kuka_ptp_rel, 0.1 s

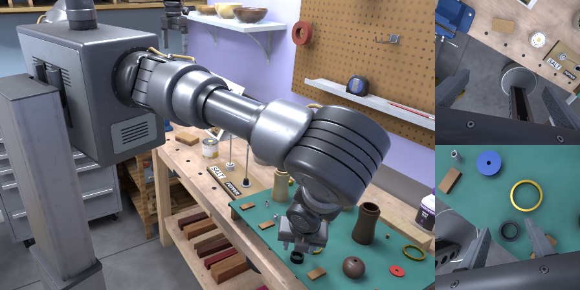R joints 65 97 -115 122 -19 -13 -113, 294 -492 102, 36 21 -91, 51 -86 0, 52. L joints 135 26 -130 89 -74 40 144, 554 290 468, 0 0 -100, 0 -100 0, 110. Torso joints 924. Base. Camera -319 -783 725, 65 61 -45, 69 -72 1

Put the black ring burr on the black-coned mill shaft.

R: PTP_REL {A1 -0.50, A2 -0.59, A3 -0.54, A4 -0.64, A5 1.13, A6 0.06, A7 -0.29}
L: PTP_REL {A1 0.03, A2 0.06, A3 0.02, A4 0.08, A5 0.00, A6 -0.03, A7 0.03}
